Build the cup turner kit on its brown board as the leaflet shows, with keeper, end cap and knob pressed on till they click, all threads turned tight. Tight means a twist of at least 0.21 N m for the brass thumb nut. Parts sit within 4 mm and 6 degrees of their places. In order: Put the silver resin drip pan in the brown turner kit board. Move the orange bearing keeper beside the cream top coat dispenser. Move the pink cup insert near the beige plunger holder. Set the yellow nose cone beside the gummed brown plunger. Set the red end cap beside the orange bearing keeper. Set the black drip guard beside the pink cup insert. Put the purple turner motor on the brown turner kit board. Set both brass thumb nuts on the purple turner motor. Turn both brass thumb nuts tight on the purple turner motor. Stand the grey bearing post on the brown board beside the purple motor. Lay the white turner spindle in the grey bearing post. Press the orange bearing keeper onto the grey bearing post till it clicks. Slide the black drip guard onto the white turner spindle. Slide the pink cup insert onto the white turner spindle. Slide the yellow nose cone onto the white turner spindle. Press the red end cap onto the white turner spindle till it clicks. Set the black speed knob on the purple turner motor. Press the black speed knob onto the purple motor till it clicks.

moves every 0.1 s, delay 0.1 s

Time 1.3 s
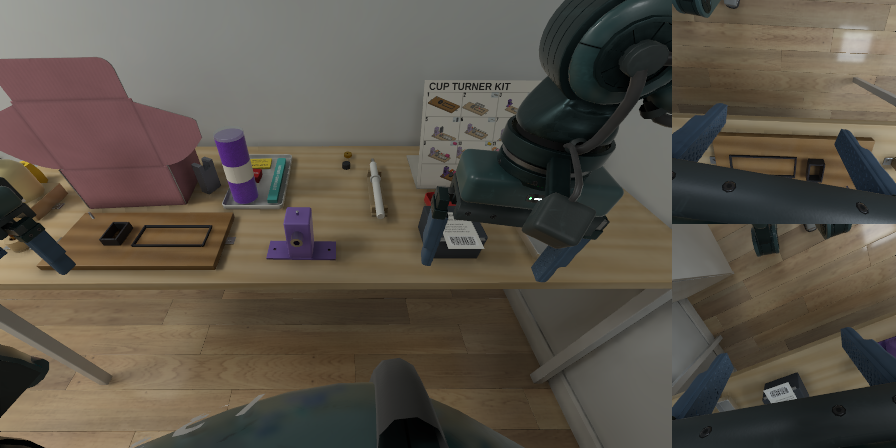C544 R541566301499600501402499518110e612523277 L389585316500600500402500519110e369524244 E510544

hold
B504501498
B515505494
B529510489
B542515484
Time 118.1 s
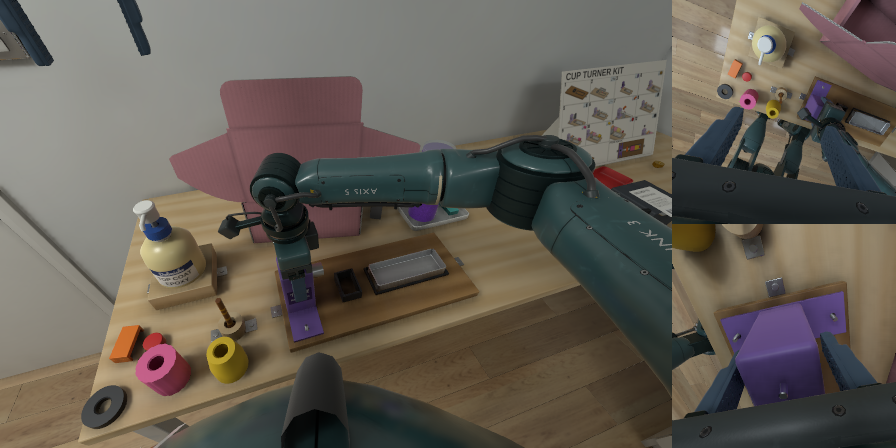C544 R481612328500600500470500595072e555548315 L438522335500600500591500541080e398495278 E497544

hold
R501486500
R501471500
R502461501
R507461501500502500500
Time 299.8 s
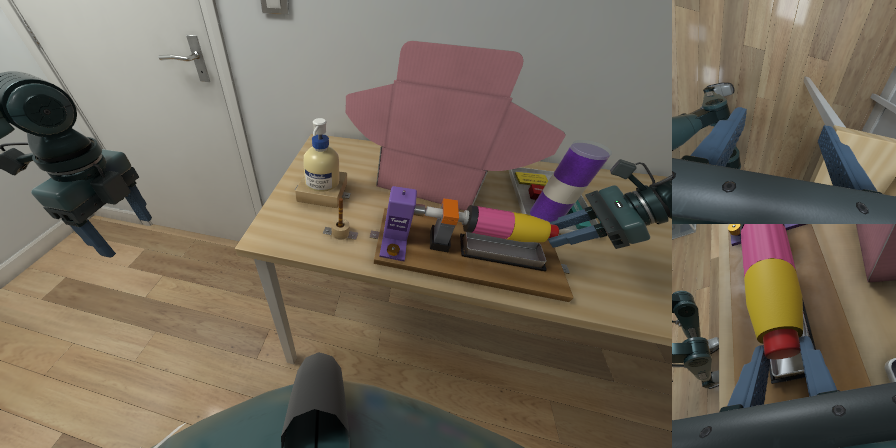C544 R609608353430569518526500597031e625546275 L413589334500600500524500597074e375527269 E497544

R502499500
R502499499
hold
hold
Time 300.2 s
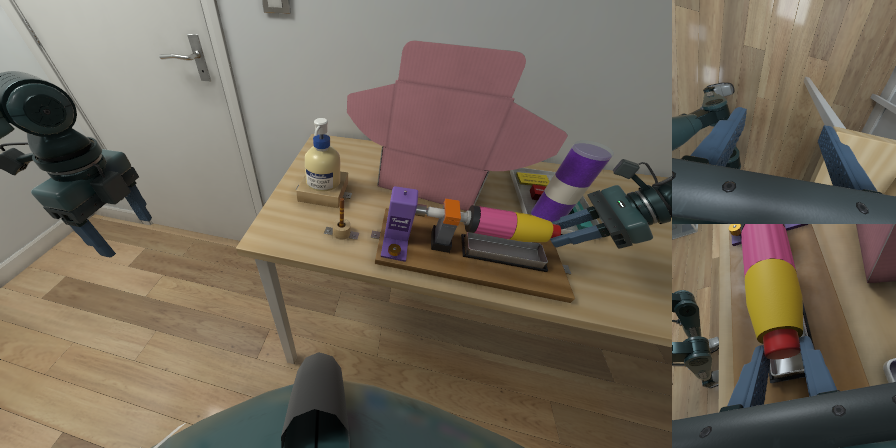C544 R610608352430569518525500597031e625546275 L413589334500600500524500597074e376527269 E497544

hold
R498500500
R497500501501499501517
R497499501
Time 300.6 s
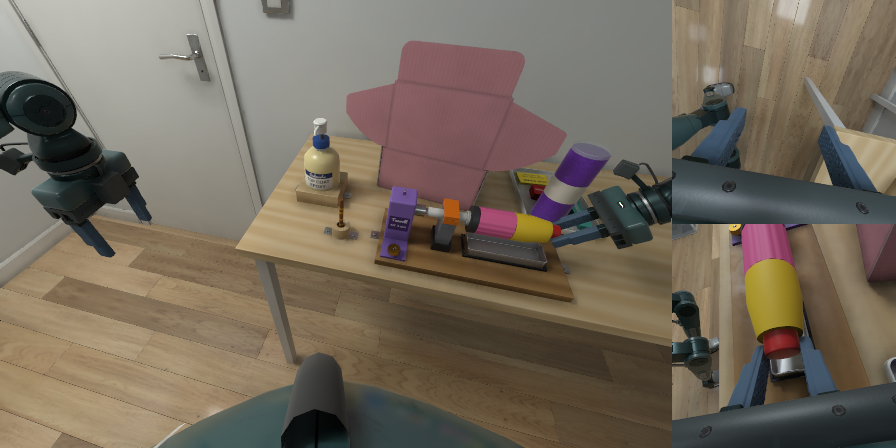C544 R610608352430569518525500597031e625546275 L413589334500600500524500597074e376527269 E497544

hold
hold
hold
hold
R507488498
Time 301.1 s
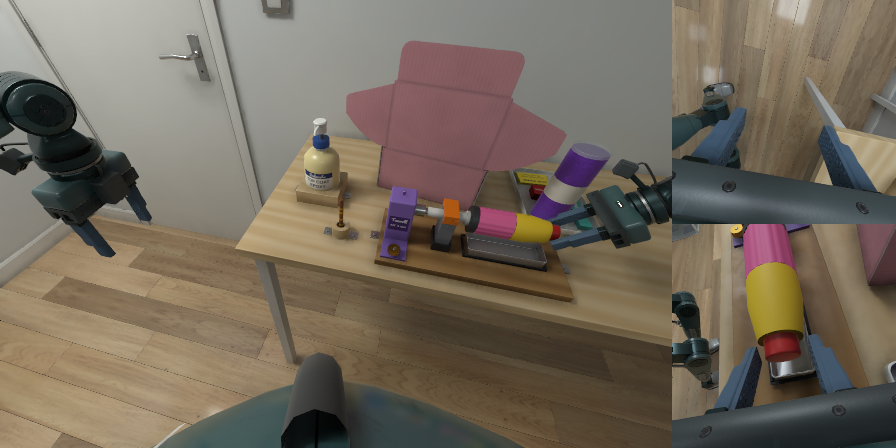C544 R609607353429568518524499597048e625547275 L413589334500600500524500597074e376527269 E497544

R515478497499502500500
R525481498498512498500
R533491501497523496500
R537500502496530494500
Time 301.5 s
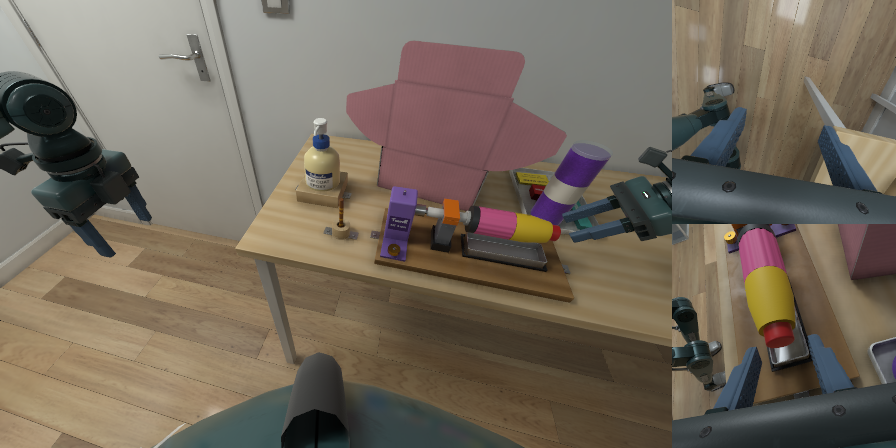C544 R617601352433570525536501593048e627544272 L413589334500600500524500597074e376527269 E497544

R537505503496532494500
R537507503496532494500
R538508502495533495500
R537507501494533496500
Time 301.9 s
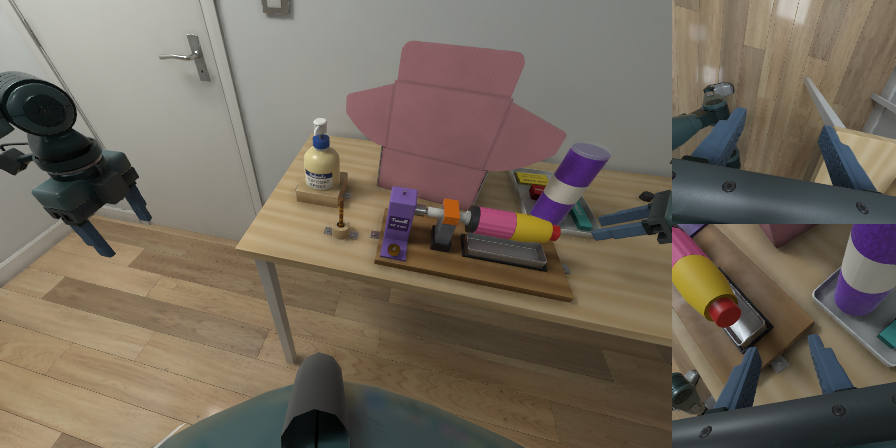C544 R634603353457577547575502566048e632542260 L413589334500600500524500597074e376527269 E497544

R538507500494533496500
R538507500494532497500
R537507499493533498500
R535507498493531498500e499496505
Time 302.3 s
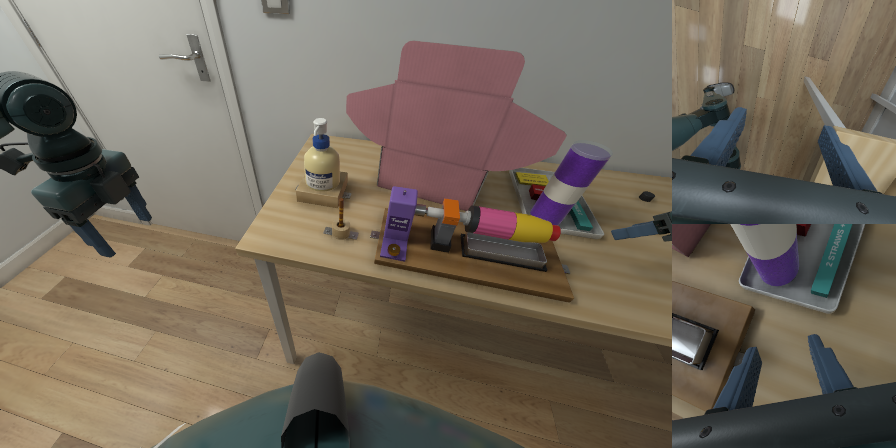C544 R650606353486583554597502523048e633542255 L413589334500600500524500597074e376527269 E497544

R532506498494528498500e498495509 Le501497500
R524505499496521499500
R517502499497515499500
R508501499498508499500
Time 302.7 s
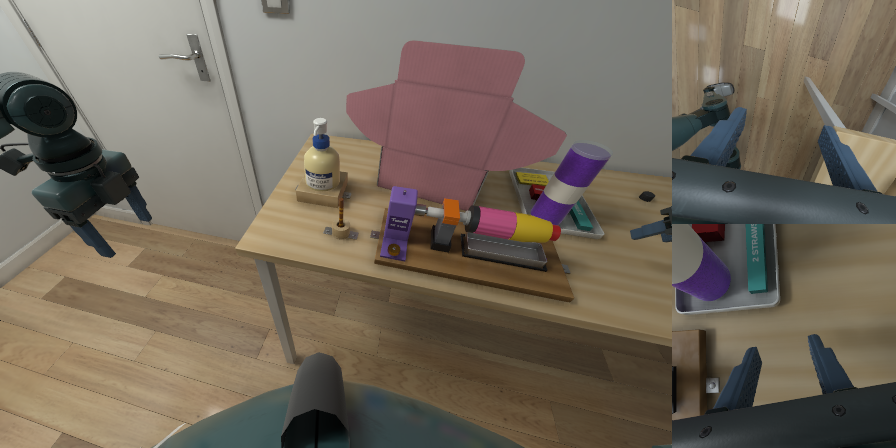C544 R663608352507587548599500484048e632540258 L413589334500600500524500597074e376527269 E497544

hold
R500501500
hold
hold
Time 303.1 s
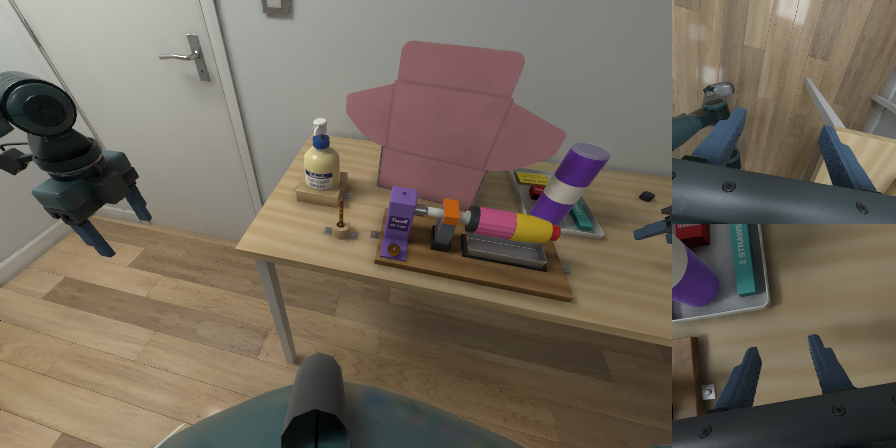C544 R663608352509588547598500482048e632540259 L413589334500600500524500597074e376527269 E497544

hold
B501499500
B504496500
B508490500
B512485500
B515480500
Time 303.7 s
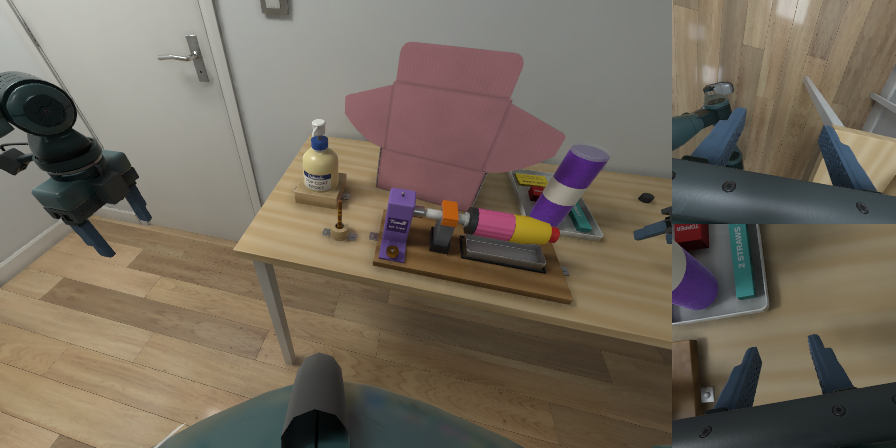C544 R664608352509588548598500482048e632540259 L413589334500600500524500597074e376527270 E497544

B519476500
B522472500
B524469499
B526466499
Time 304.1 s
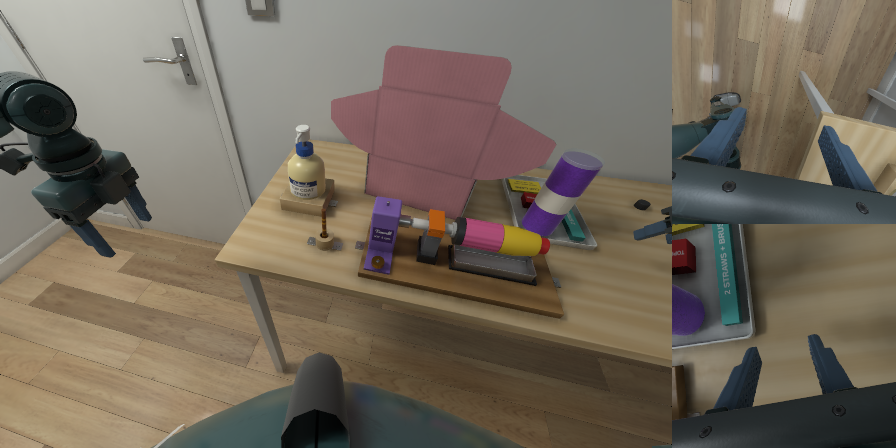C544 R663608352509588547598500482048e632540259 L413589334500600500524500597074e376527269 E497544

B528465499
B529464500
B529463500
B528463500
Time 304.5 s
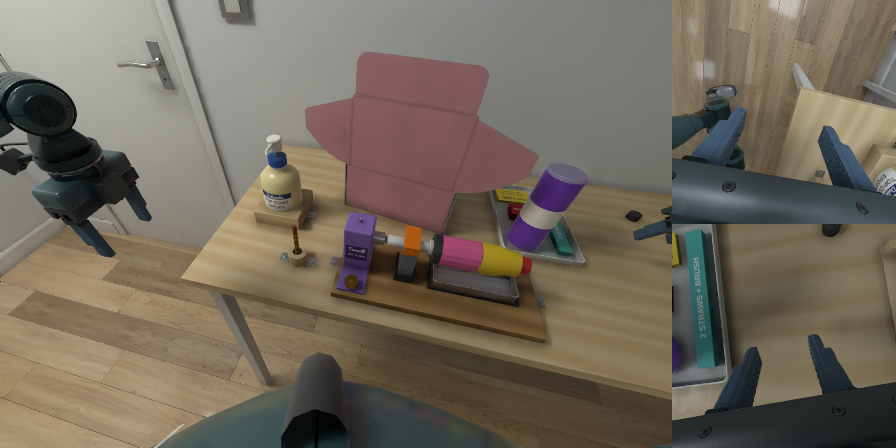C544 R663608352509588547598500482048e634540260 L413589334500600500524500597074e378527271 E497544

B527465499
B526467499
B525469500
B522473500
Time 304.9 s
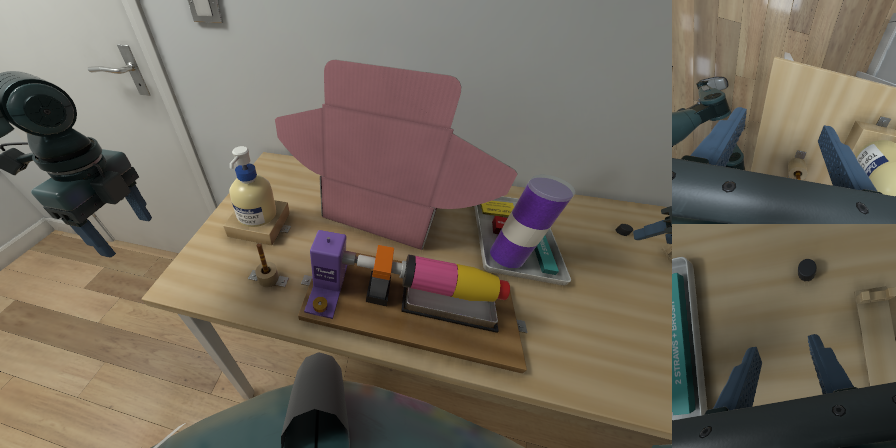C544 R663608352509588547598500482048e632540259 L413589334500600500524500597074e376527269 E497544

B519476500
B515480499
B511485500
B507490500
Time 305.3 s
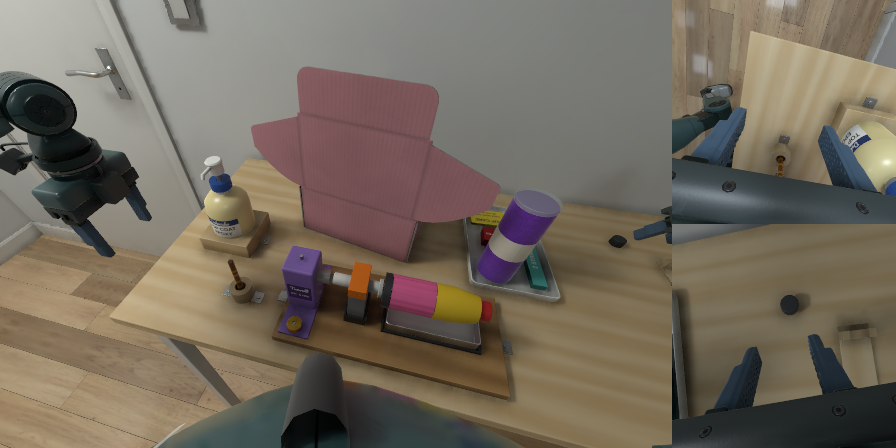C544 R663608352509588547598500482048e632540258 L413589334500600499524501597074e376527269 E497544

B504496500
hold
hold
hold
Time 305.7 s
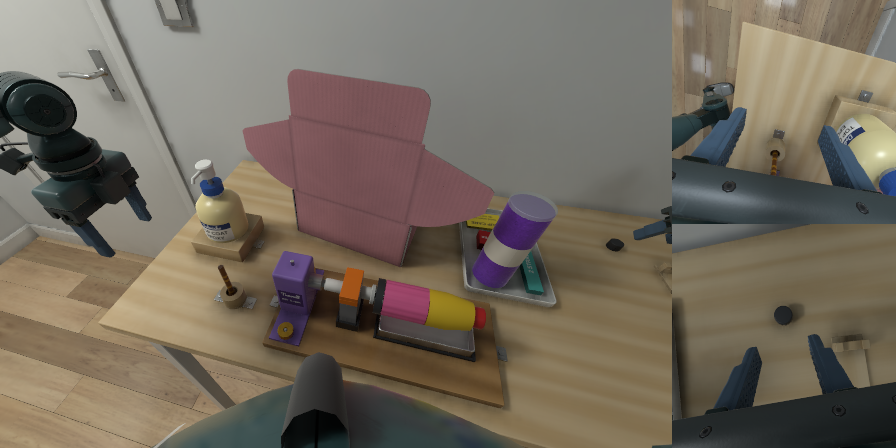C544 R663608352509588547598500482048e632540259 L413589334500600500524500597074e376527269 E497544

hold
hold
hold
R498500502500507500500
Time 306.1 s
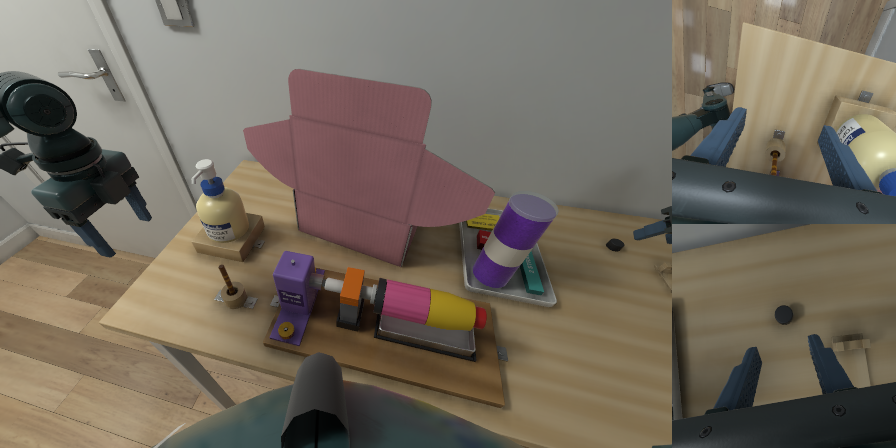C544 R663608352509588547598500482048e632540259 L413589334500600500524500597074e376527269 E497544

R497500505500515500500
R495500508500522500500
R494500509500528500500
R493500509500530500500
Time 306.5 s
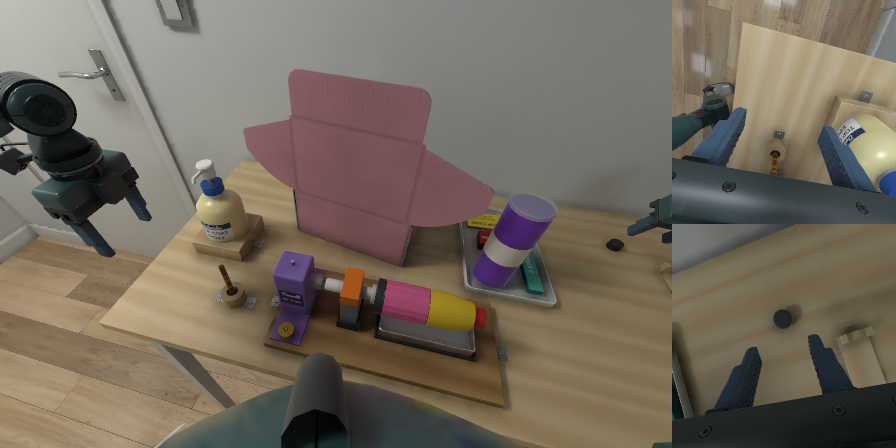C544 R662608355520588544591500458048e632540260 L413589334500600500524500597074e376527269 E497544

R493501508500530500500
R494505508500529500500
R497510508500525500500
R501515507500515500500
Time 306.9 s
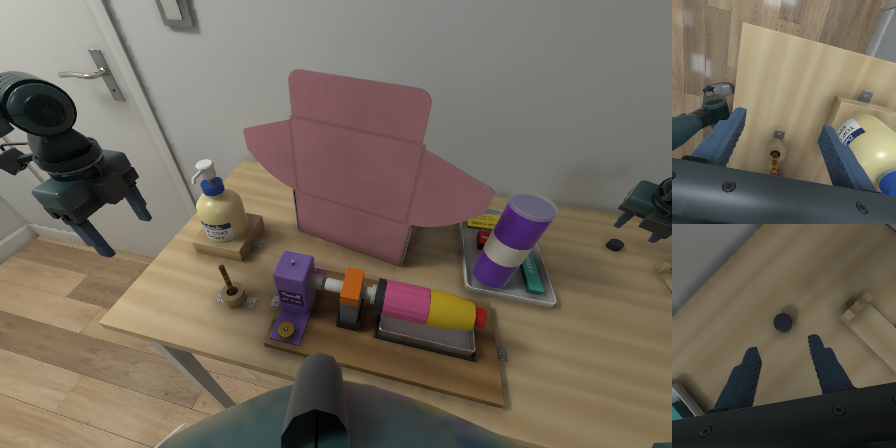C544 R659610358536588531565500424048e628538269 L413589334500600500524500597074e376527269 E497544

R504517505500506500500
R504511503500502500500
hold
hold
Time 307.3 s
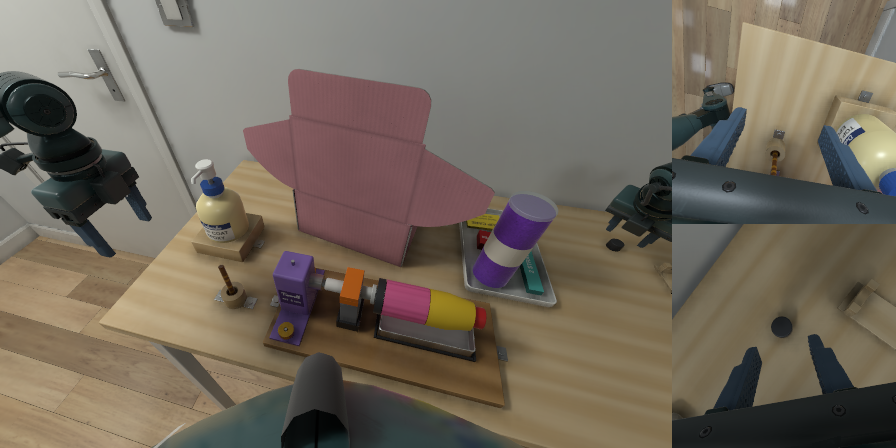C544 R660615360539588527557500418048e625540276 L413589334500600500524500597074e376527269 E497544

hold
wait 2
R505510504
R511519509
R513524510
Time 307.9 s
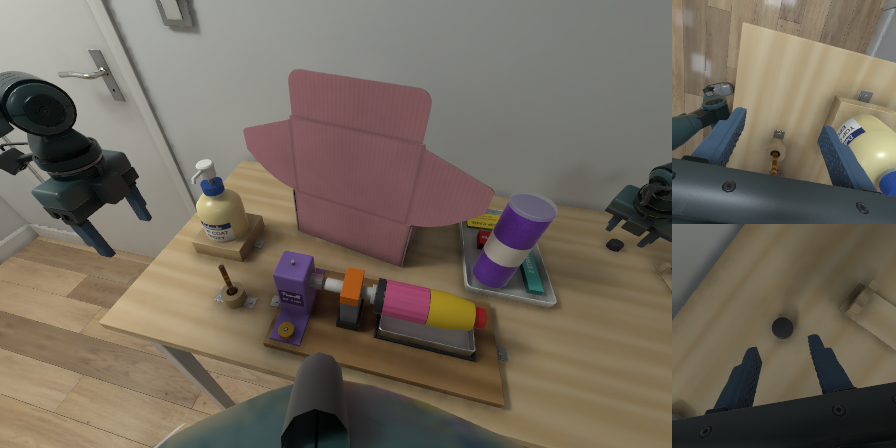C544 R661617361539588527557500418048e624541278 L413589334500600500524500597074e376527270 E497544

R512524509
R509519506
R506512505
R503506502
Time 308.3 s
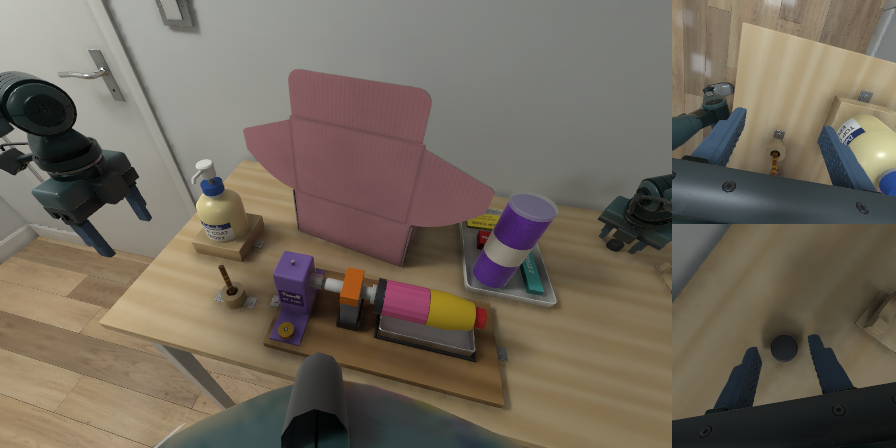C544 R666627365539588527557500418048e618549285 L413589334500600500524500597074e376527269 E497544

hold
R500500500
hold
R500500500500500500460
R500500500500500500460
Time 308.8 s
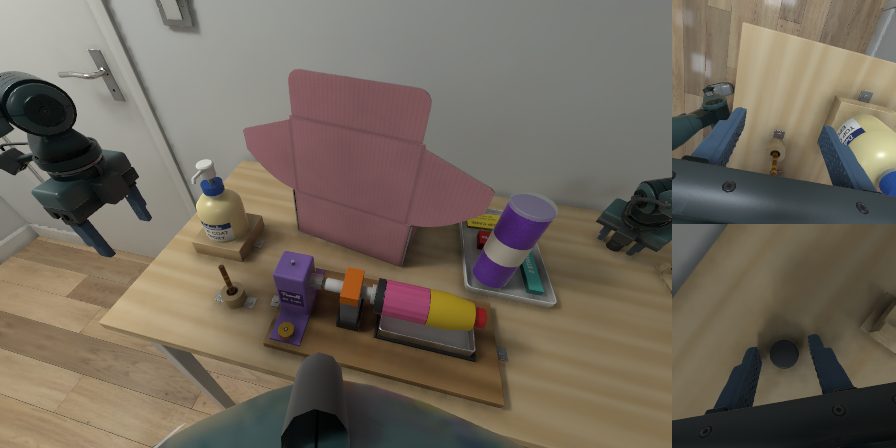C544 R667628365539588527557500418048e617551287 L413589334500600500524500597074e376527269 E497544

R500500500500500500460
R500500500500500500461
hold
hold
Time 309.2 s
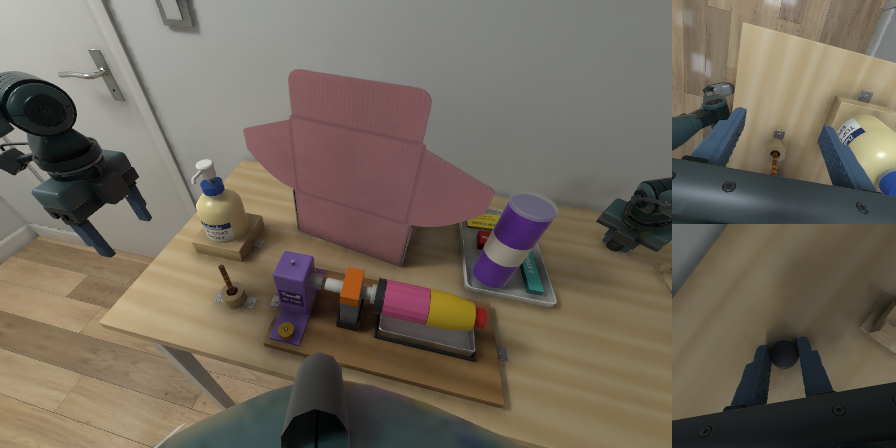C544 R667628365539588527557500418027e617551287 L413589334500600500524500597074e376527269 E497544

hold
hold
R498486499500499500500
R495472497500497500500e514475487
R486471488500492500500e523471472
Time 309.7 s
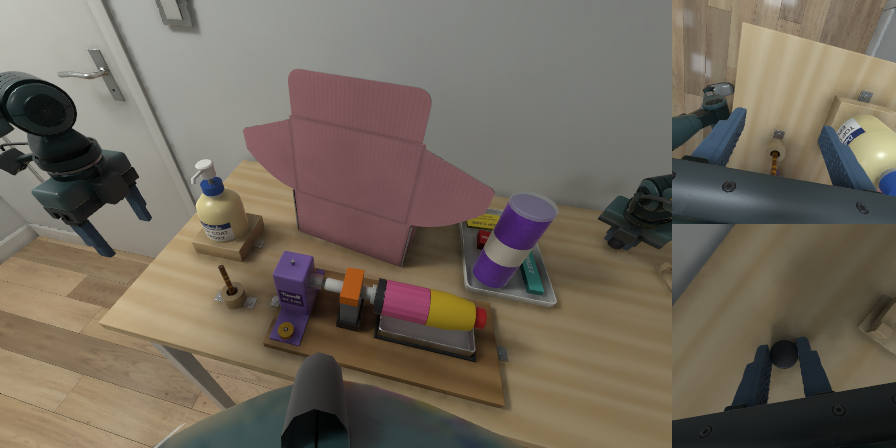C544 R666624365539588528558500419026e618549286 L413589334500600499524500597074e376527269 E497544

R475480480500487500500
R469483476500484501500
R462481471500480501500
R454478466499476501500
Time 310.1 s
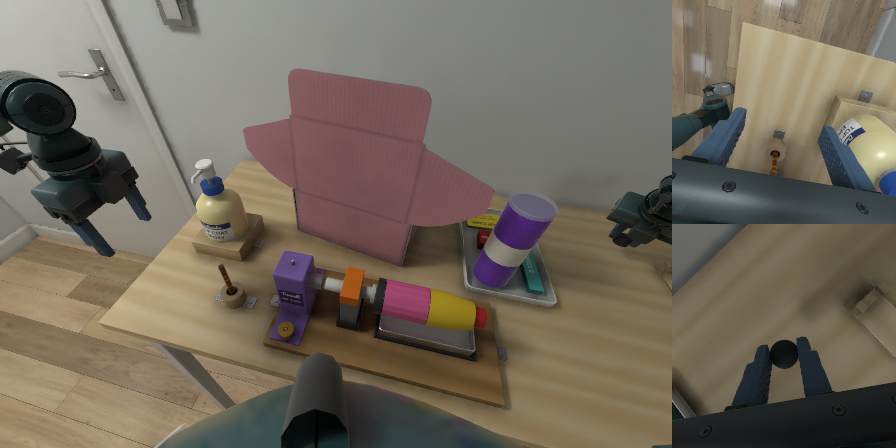C544 R655614356533588535573500432026e628539270 L413588334500600500524500597074e376527269 E497544

R449475463499474501500
R449475463500473501500
R449476463500472501500
R448476464500471501500
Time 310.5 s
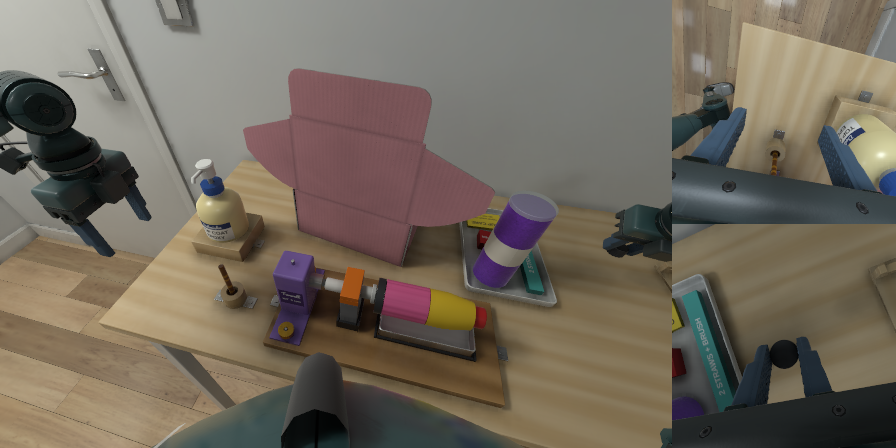C544 R634604341517588545594500465026e635542245 L413589334500600500524500597074e376527269 E497544

R445475466499469501500
R444475468499468500500e497512470
R443476470500467500500e496512480
R442477472500466501500
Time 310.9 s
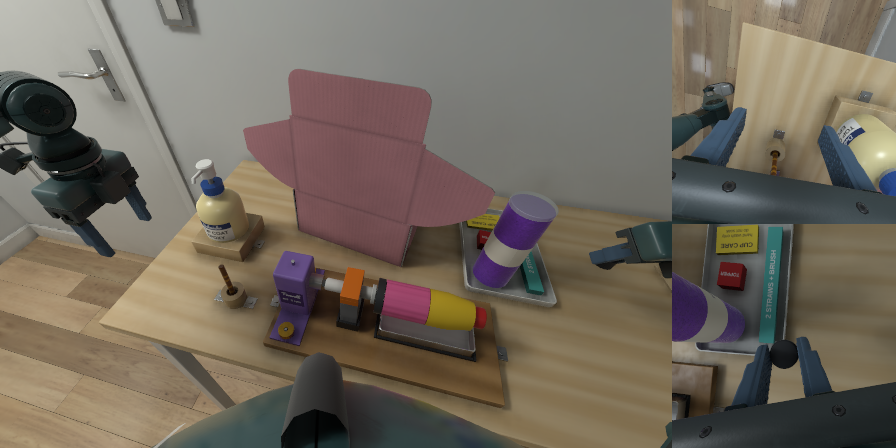C544 R610593326496588548600499510026e634547229 L413589334500600500524500597074e376527269 E497544

R442478475499466501500
R442478477499466501500
R440479479499465501500
R439480481500466501500
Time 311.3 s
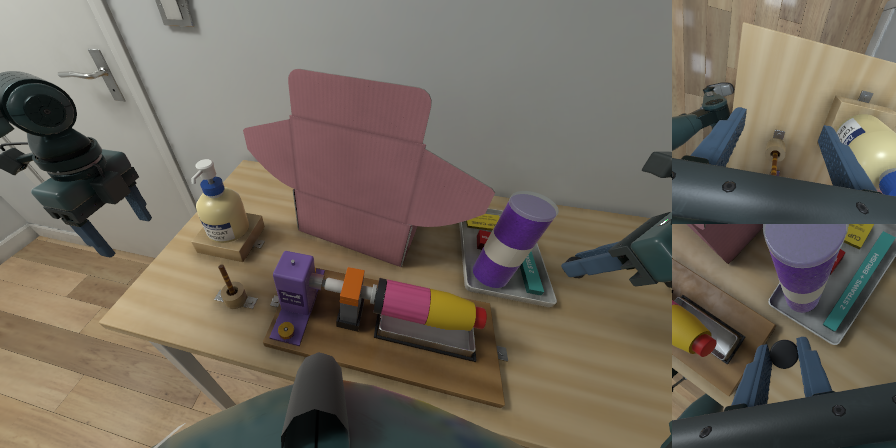C544 R585584315474588540583500556026e634548226 L413589334500600500524500597074e376527269 E497544

R437482484500469500500
R435485487499473500500
R434489490499478501500
R433493494500483501500e489469562
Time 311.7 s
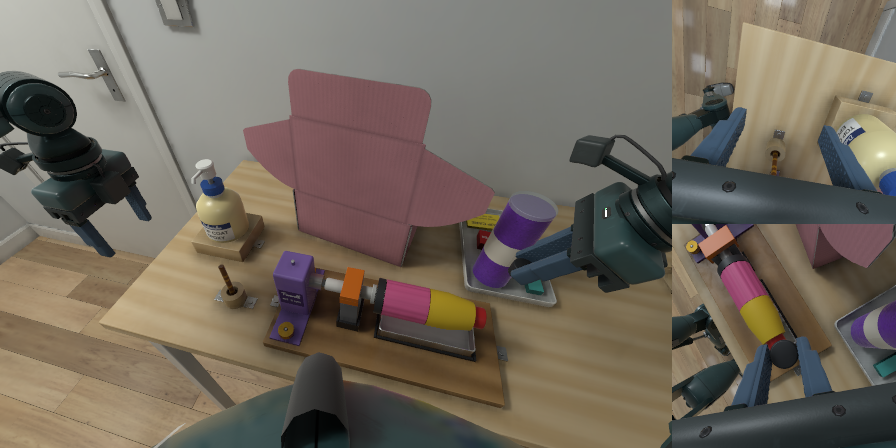C544 R558577309460588524551499586026e635541242 L413589334500600500524500597074e376527269 E497544

R434497499500488501500
R434499503500493501500
R434503506500497501500
R434505508e450473567
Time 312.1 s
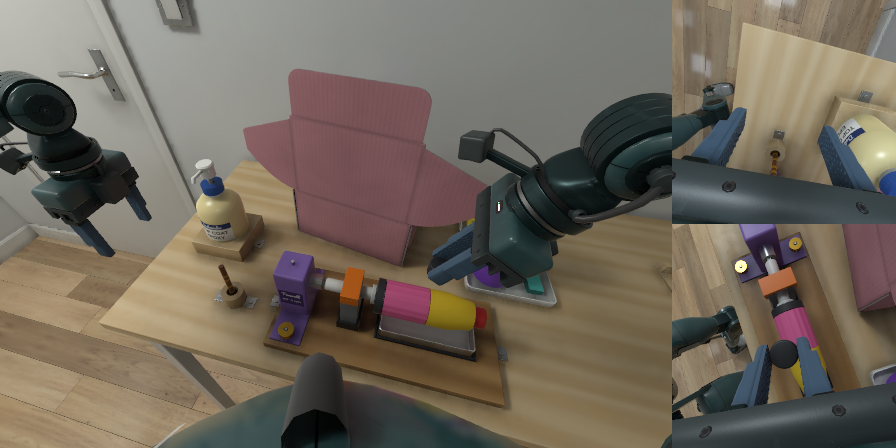C544 R526576309457588518537500593026e622524278 L413589334500600500524500597074e376527269 E497544

R434505510e442475560
R434505510
R438508509
R444512507
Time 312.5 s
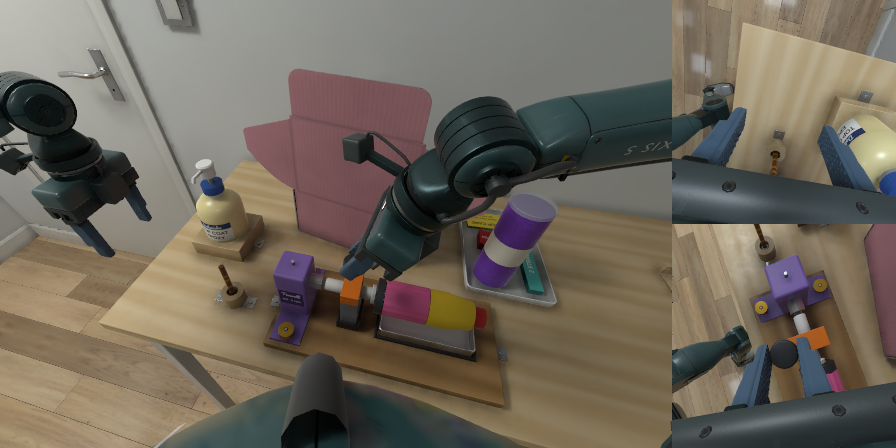C544 R498579312456588518537500593026e596516301 L413589334500600500524500597074e376527269 E497544

R461516505
R477518503
R490513502
R496504502500500500500
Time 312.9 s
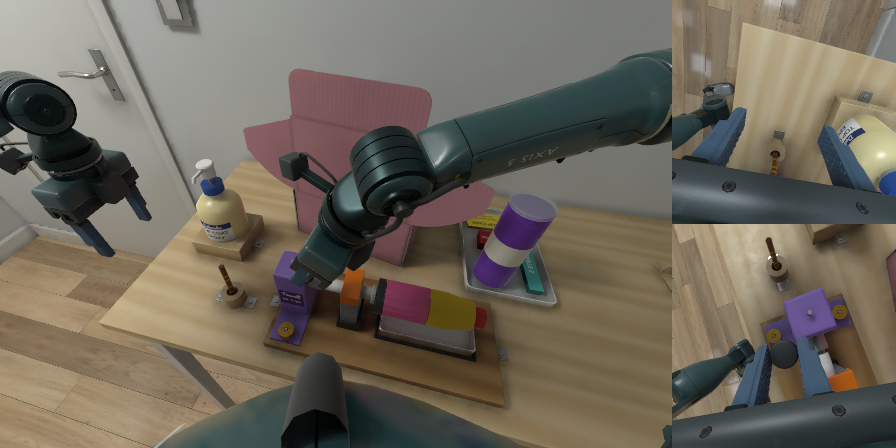C544 R487585313456588518537500593026e585519307 L413589334500600500524500597074e376527269 E497544

hold
hold
R495502511e495499502
R490504521
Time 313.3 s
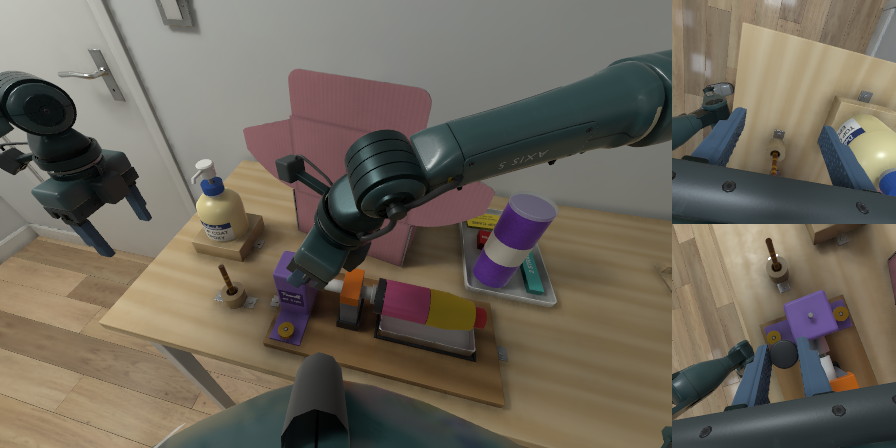C544 R486586314456588518537500593026e584519308 L413589334500600500524500597074e376527269 E497544

R488506526
R490506524
R493506515501499501500
R497507507
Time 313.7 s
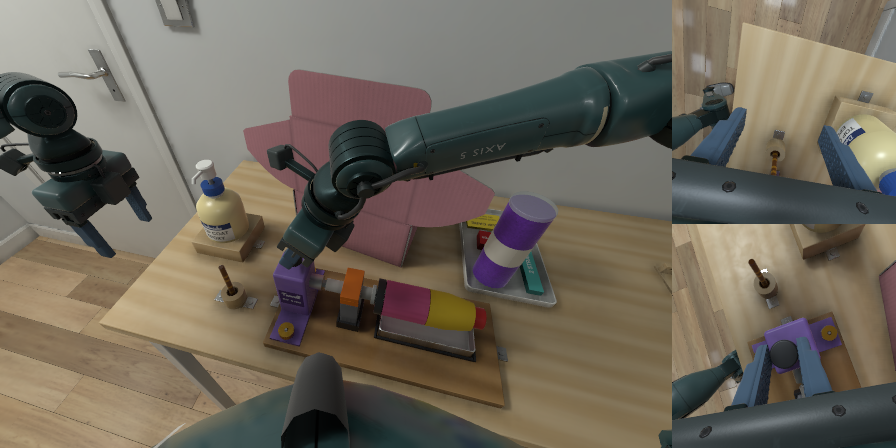C544 R482588324456588517537500593026e579522310 L413589334500600500524500597074e376527269 E497544

R499508502
R500508500
R500509500
R500509500
